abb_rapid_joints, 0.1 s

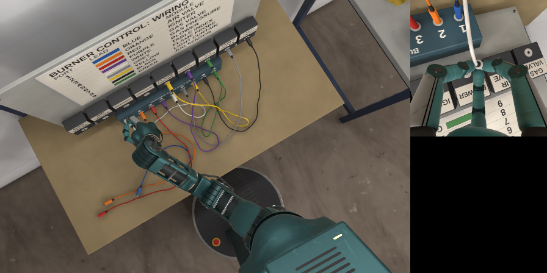R joints -28 17 105 -25 -104 -29, 565 196 181, 74 30 -60, 23 73 65, 7, tips 0 -15 151, 13 8 152, -4 3 147. Torso joints 756. Base. Camera 269 62 1281, 11 -6 -99, -51 -86 0
MoveAbsJ [-28.3,17.1,105.3,-24.9,-104.2,-29.2], vmax, fine, tool0;
g_MoveTo 6.7;
Set_thumb [0.0,-14.7,151.1];
Set_index [13.1,7.6,151.7];
Set_middle [-4.4,2.5,147.1];
Set_torso [755.5];
Set_base [0.0,0.0,0.0];

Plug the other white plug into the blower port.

MoveAbsJ [-26.9,18.9,103.8,-25.6,-107.1,-25.0], vmax, fine, tool0;
g_MoveTo 0.1;
Set_thumb [0.0,-7.5,147.8];
Set_index [2.1,-0.4,145.2];
Set_middle [-2.5,1.5,145.9];
Set_base [0.1,0.0,0.0];
